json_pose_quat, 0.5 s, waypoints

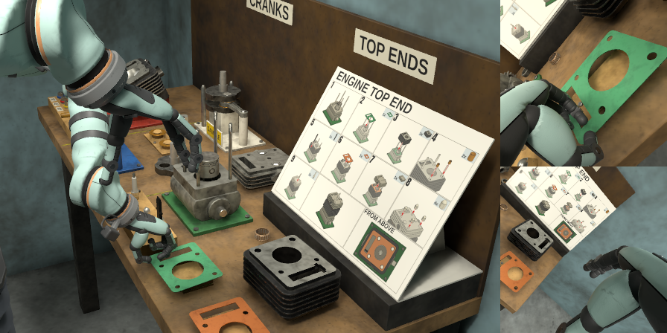R 339 -355 1161, 0 0 -100, 100 0 0, 81, tips 13 -10 103, 18 89 104, 3 90 105. L 448 -21 792, 0 0 -100, -100 0 0, 5, tips 15 -25 91, 15 -49 92, 5 -37 58. Base. Camera 143 -970 1477, 42 79 -44, 89 -46 2
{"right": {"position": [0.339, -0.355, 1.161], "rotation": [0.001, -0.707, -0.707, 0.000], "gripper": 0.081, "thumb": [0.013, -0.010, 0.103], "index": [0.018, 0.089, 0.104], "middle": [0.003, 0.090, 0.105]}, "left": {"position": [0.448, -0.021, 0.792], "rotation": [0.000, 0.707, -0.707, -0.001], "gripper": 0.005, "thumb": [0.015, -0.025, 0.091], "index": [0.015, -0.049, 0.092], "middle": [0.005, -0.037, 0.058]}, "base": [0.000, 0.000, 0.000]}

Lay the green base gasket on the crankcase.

{"left": {"position": [0.457, -0.007, 0.977], "rotation": [0.001, 0.707, -0.707, -0.001], "gripper": 0.000, "thumb": [0.015, -0.029, 0.089], "index": [0.016, -0.045, 0.090], "middle": [0.005, -0.037, 0.057]}}
